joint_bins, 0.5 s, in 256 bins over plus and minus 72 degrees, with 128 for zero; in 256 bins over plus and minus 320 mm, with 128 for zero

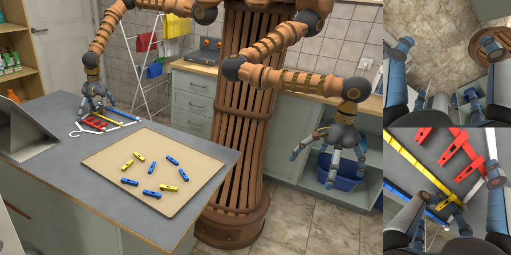R joints 99 96 -128 102 88 -52 104, 369 -725 22, 0 0 -100, -22 -97 0, 13, tips 0 -16 179, 121 0 175, 0 17 179, -116 0 177. L joints -41 71 92 116 -72 -97 16, 580 376 150, 0 0 -100, 0 -100 0, 195, tips 0 110 179, 110 0 179, 0 -110 179, -110 0 179. Torso joints 455. Base. Camera 1440 141 704, -83 -25 -50, -32 94 6

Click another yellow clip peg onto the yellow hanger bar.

126 134 132 135 131 125 133 26 128 127 128 135 128 123 128 129 128 120 128 124 128 128 128 128 128 128 128 255 128 128 128 128 128 128 128 128 128 128 128 128 128 128 128 128
